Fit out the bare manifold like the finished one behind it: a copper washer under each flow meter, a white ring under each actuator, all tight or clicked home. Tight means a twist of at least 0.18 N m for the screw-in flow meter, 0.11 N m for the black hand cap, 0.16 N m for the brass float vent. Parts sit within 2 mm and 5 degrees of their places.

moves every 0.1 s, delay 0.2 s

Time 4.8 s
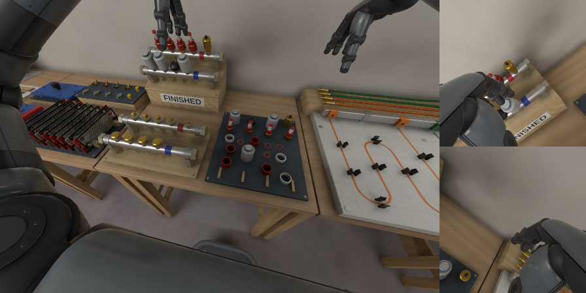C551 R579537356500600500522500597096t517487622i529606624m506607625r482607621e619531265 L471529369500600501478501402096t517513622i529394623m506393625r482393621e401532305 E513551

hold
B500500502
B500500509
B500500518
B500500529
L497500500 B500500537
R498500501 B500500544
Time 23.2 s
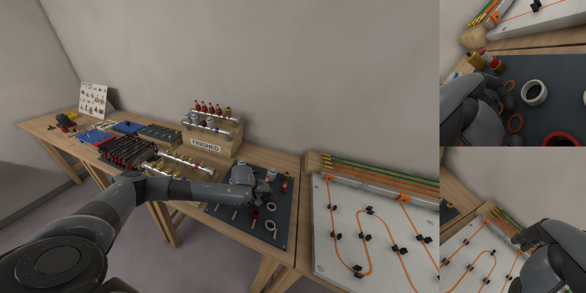C535 R620543277500600500538500593096t517487622i529606623m506607625r482607621e598520169 L546643350500600500413500451021t517480607i526428609m506456575r487460566e436587321 E522536

Li499505500
Lt500498500i499505500
hold
Lt500497500i500504500
Lt500497500i500504500
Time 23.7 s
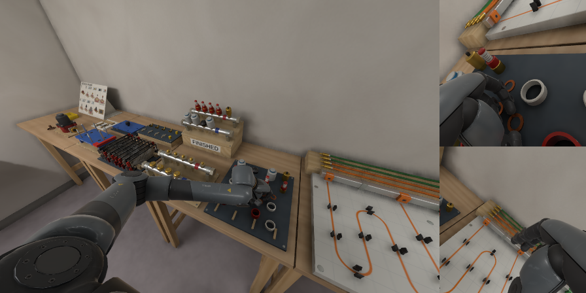C535 R620543277500600500538500593096t517487622i529606623m506607625r482607621e598520169 L546643350500600500413500451011t517474607i526436608m506456575r487460566e436587321 E522536

Lt500501500i500500501
Lt501499499i500502499m500500499r500500499
L499500500t501496498i500504497m500500497r500500497
L499494500t501491497i499508496
L500487500t501488495i499512494m500500497r500500497
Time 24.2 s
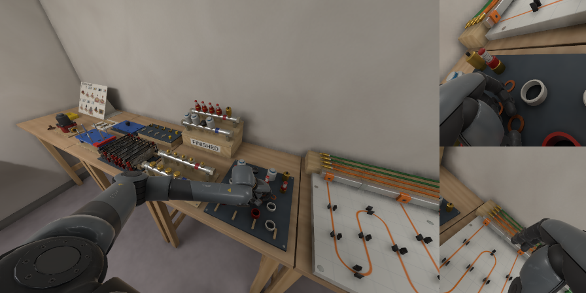C535 R620543277500600500538500593096t517487622i529606623m506607625r482607621e598520169 L546643350500600500413500451010t517474608i525438609m506456574r487460566e436587321 E522536

L501478501t502488495m500500497r500500497
L499472501t503486494i499514493m500500497r500500497
L492471504500499500500m500500497r500500497
L484473509500497500500m500500497r500500497
L472475515500495500500m500500497
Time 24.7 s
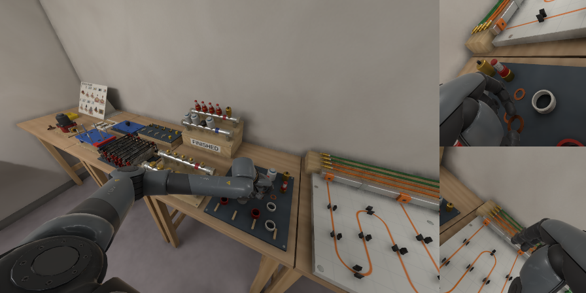C535 R620543277500600500538500593096t517487622i529606623m506607625r482607621e598520169 L545633350500600500413500451009t515473608i525438609m506456569r487460561e435584322 E522536

L461477520500493500500m500500497r500499498
L456480523500491500500e466478492
L455483525500491500500m500499498r500499499
L454486525499491500500
L454488524499491501500r500499499
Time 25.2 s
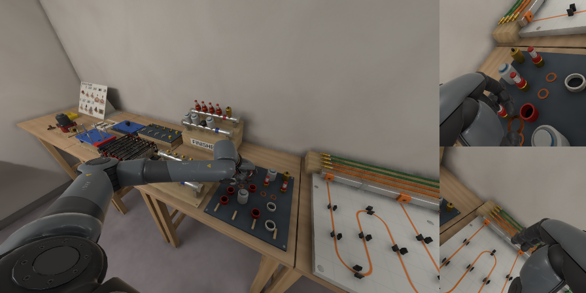C535 R620542277500600500538500593096t517487622i529606623m506607625r482607621e598520169 L527620360500600501420500440009t515473608i525438609m506456565r487459558e421574320 E522536

L454489525500490501500
L454491525500490500500
L453492525500491500500
L453493525500491501500
L453495525500491501500
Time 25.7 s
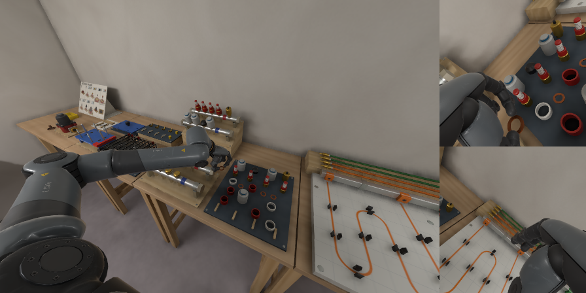C535 R620542277500600500538500593096t517487622i529606623m506607625r482607621e598520169 L501615373500600500432500427010t515473608i525438609m506455564r486458557e406564312 E522536

L454496525500491500500t505485493m500500499e487482488
L455499524500490500500e491484489
L457500523501490501500
L463504519500491501500
L472507515500492500500
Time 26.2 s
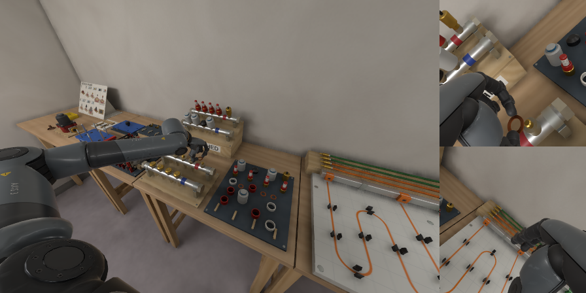C535 R620543277500600500538500593096t517487622i529606623m506607625r482607621e598520169 L475613387500600500446500416010t515473608i525438609m506455563r486458557e398554305 E522536

L482509510500494500500
L489509505500496501500
L495506502
hold
hold
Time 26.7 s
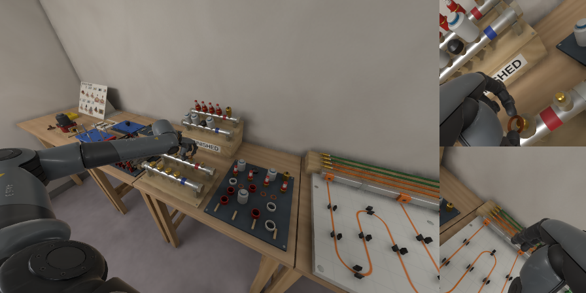C535 R620543277500600500538500593096t517487622i529606623m506607625r482607621e598520169 L463617393499600499456499410010t516473608i525438609m506455563r486458557e396554302 E522536

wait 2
L501500500
L502500500
L503501501501500499500
L504501501
L504502500
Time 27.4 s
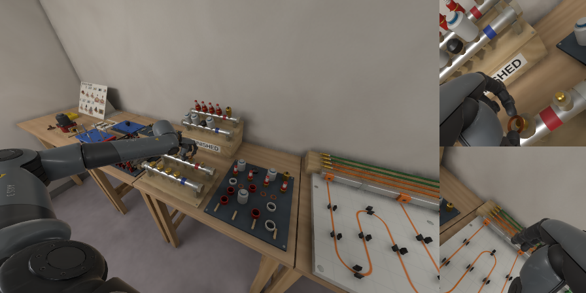C535 R620543277500600500538500593096t517487622i529606623m506607625r482607621e598520169 L464617393499600500456499410010t516473608i525438609m506455563r486458557e396554303 E522536

L502503500
L501504500
L500505500t506485493
L500505500
L500506500
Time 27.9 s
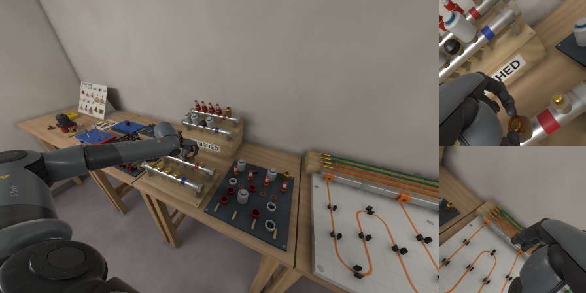C535 R620543277500600500538500593096t517487622i529606623m506607625r482607621e598520169 L465618394500600500456500410010t515473608i525438609m506455563r486458557e397555303 E522536

L500505500
L500504500
L500504500
hold
hold
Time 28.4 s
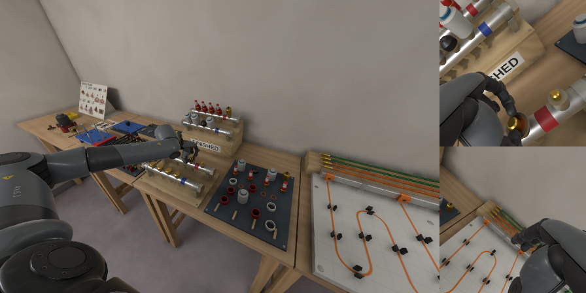C535 R620543277500600500538500593096t517487622i529606623m506607625r482607621e598520169 L465621394500600500456500410010t517473608i525438609m506455563r486458557e397557303 E522536

hold
L501501500t502492497i499507497
L501500500t500500501i500501500
Lt500501500i500499500
Lt500502500i500498500
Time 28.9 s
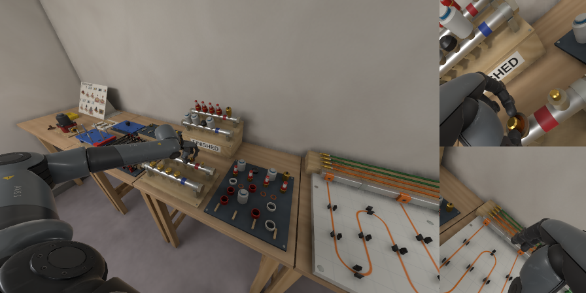C535 R620543277500600500538500593096t517487622i529606623m506607625r482607621e598520169 L465621394500600500456500410010t517473608i525438610m506455563r486458557e397557304 E522536

Lt500503500i500497500
Lt500504500i500496500
Lt500506500i500494499m500501504r500501504
Lt500505499m500502507r500501505
L500499500t500501500m500501508r500501505
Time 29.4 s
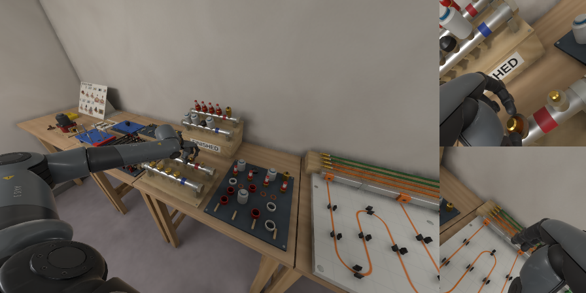C535 R620543277500600500538500593096t517487622i529606623m506607625r482607621e598520169 L465621394500600500456500410016t517477608i526434610m506455563r486458557e397557303 E522536

L500494500t500498500m500500506r500501505
L500487500t500497500m500500505r500501505
L500480500m500500503
L500475500
L500469500r500500501
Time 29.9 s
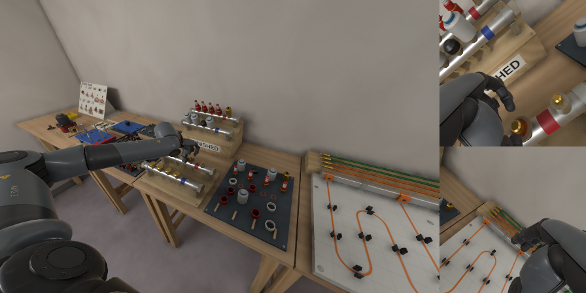C535 R620543277500600500538500593096t517487622i529606623m506607625r482607621e598520169 L465617394500600500456500410018t517478608i526430609m506457573r487460565e397556303 E522536

L500466500m500500501
L500468500
L500472500
L500479500
L500486500
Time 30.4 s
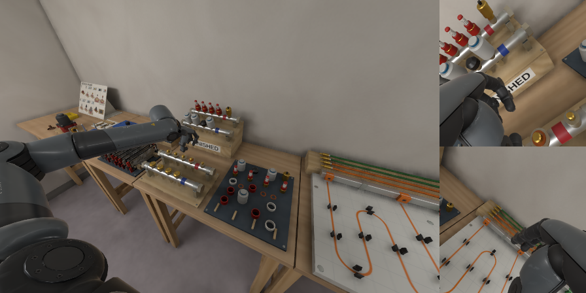C535 R620543277500600500538500593096t517487622i529606623m506607625r482607621e598520169 L465601394500600501456500410017t517477608i526430609m506457575r487460567e396549302 E522536

L500492500
hold
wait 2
Lt500500501i500499502
Lt500506507i500492510m500499511
Lt499518515i502478516m500489532
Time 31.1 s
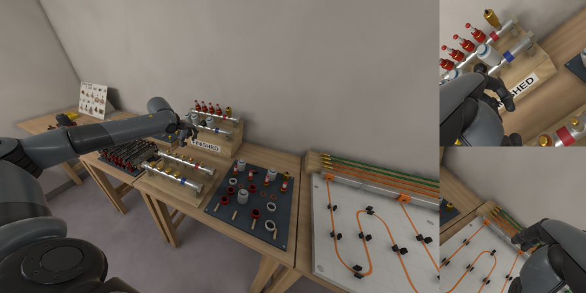C535 R620543277500600500538500593096t517487622i529606623m506607625r482607621e598520169 L465595394500600500456500410017t517477608i526430609m506457575r487460567e396547302 E522536

Lt500528513i502471512m500460545
Lt500529506i502477504m500440536
Lt501518501m500453517
Lt500509499i501494499m500472502
hold
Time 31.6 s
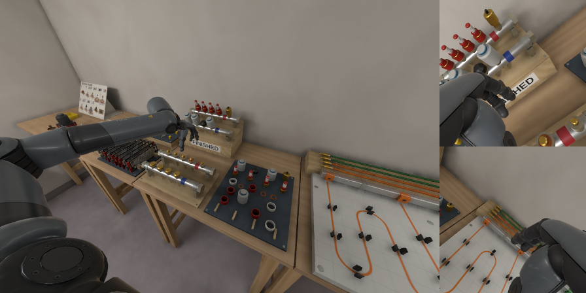C535 R620543277500600500538500593096t517487622i529606623m506607625r482607621e598520169 L465595394500600500456500410087t517508623i529398624m506410625r487460567e396547302 E522536

hold
Lm500498500
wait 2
L506498499t500491502i499507501m500504500
L512497497499498500500t500485502i499513501m500509500
L521500495499496500500t500483501i499515501m500512500
